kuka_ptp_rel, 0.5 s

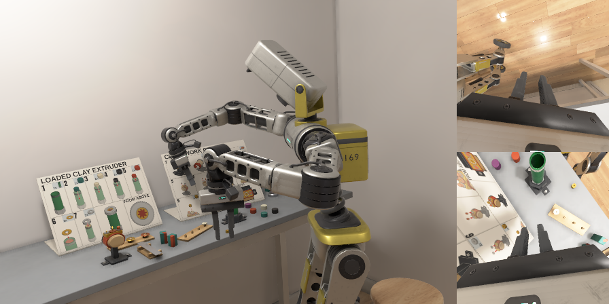R joints 107 43 -119 74 -67 96 17, 469 -313 172, -32 -5 -95, -15 99 0, 20. L joints 74 79 -65 123 93 -99 -39, 342 329 193, 0 0 -100, 99 13 0, 25. Torso joints 464. Base. Camera 315 1472 645, 0 -98 -20, -100 2 -8

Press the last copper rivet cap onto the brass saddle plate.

R: PTP_REL {A1 -0.16, A2 -0.21, A3 0.01, A4 -0.37, A5 0.04, A6 0.03, A7 -0.15}
L: PTP_REL {A1 -0.03, A2 -0.19, A3 -0.05, A4 -0.25, A5 -0.08, A6 -0.03, A7 -0.08}
SET_base({forward -45.0, left 5.5, turn_left -11.47})
